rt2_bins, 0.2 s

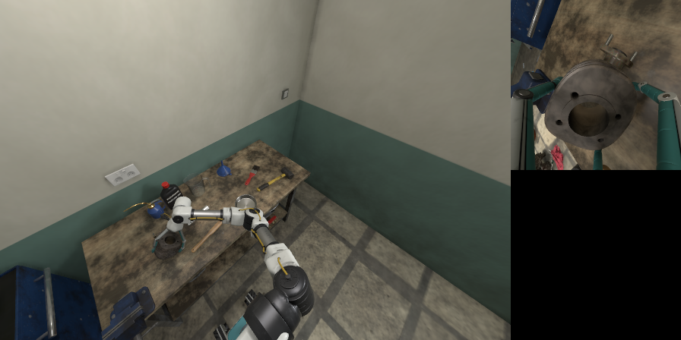R 636 71 935, 0 58 -81, 0 -81 -58, 131, tips 0 -75 201, 55 41 199, -59 41 199. Base. Head -43 47. Camera 48 -62 1937, 50 -46 -74, -68 -73 0

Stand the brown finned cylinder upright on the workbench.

0 128 132 126 106 128 126 86 128 128 128 128 128 128 128 128 128 128 128 128 128 128
